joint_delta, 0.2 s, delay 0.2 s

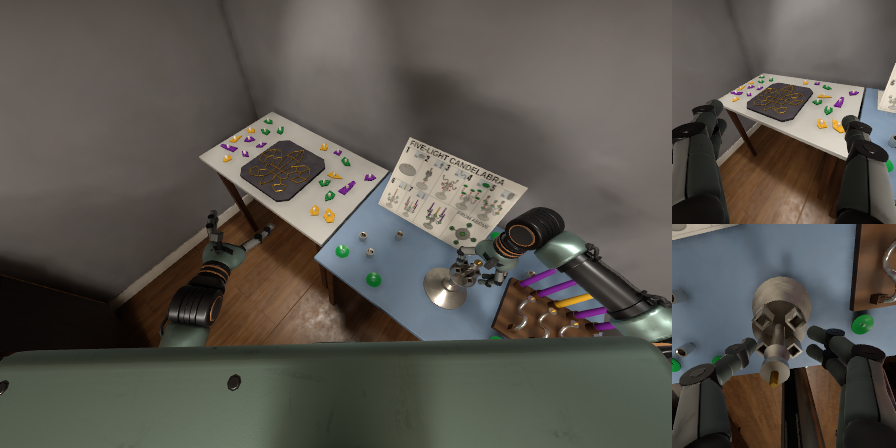R joints -18 61 120 56 -88 162, 347 -403 950, 1 0 -100, -71 -70 0, 56, tips 0 -39 146, 12 33 146, -12 33 147. L joints -36 13 136 0 -24 91, 451 243 1062, 97 -8 -25, -12 -98 -17, 126, tips 0 75 145, 12 -74 147, -12 -74 147. Torso joints 819. Base. Camera 121 -2 1567, 54 -1 -84, -2 -100 0

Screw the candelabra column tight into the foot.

R517488487501487042493t500506500i500500500m500500500 Lt500500500 B500500500
